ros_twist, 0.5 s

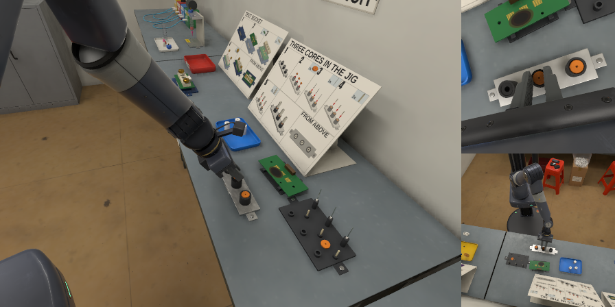R 583 169 57, 53 -18 -83, -31 -95 1, 19. Base. Camera 288 -196 516, 46 62 -64, 82 -57 3

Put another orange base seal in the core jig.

twist: {linear: {x: 0.001, y: 0.000, z: -0.012}, angular: {x: 0.00, y: -0.02, z: 0.00}}
gripper: {position: 0.025}
cmd_vel: {linear: {x: 0.000, y: 0.000}, angular: {z: 0.000}}
